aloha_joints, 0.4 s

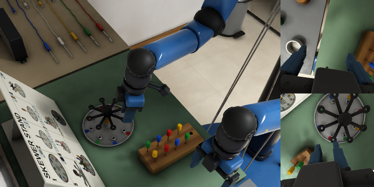R joints -10 27 78 -6 -97 36, 618 -142 122, 15 -7 -99, -45 -89 0, 28. L joints -7 17 95 -1 -102 7, 563 160 131, 17 0 -99, 0 -100 0, 94. Torso joints 801. Base. Camera 970 361 954, -40 -50 -77, -80 59 3
[-0.125, 0.291, 1.658, -0.024, -1.780, 0.118, 1.00, -0.178, 0.465, 1.363, -0.101, -1.691, 0.630, 0.30, 0.801, 0.000, 0.000, 0.000]

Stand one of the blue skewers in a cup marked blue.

[-0.125, 0.291, 1.658, -0.023, -1.779, 0.118, 1.00, -0.377, 0.339, 1.532, -0.191, -1.601, 0.603, 0.30, 0.801, 0.000, 0.000, 0.000]
